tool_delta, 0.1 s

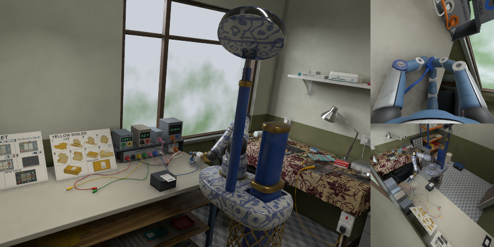R 122 798 1939, -49 47 74, 60 -44 67, 13, tips 0 -17 146, 7 4 142, -15 10 146. Base. Camera 818, 2 26 97, 100 -9 0

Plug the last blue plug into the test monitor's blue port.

R502501499500500500487t500509496i498499500m510490494 B500500500
